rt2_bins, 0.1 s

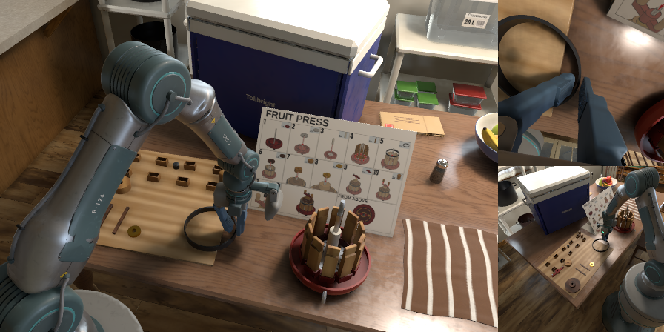R 444 -302 800, 0 0 -100, -13 -99 0, 13. Base. Camera -298 -365 1706, 74 4 -67, 7 -100 2

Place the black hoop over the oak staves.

0 128 129 123 128 128 128 219 128 128 128
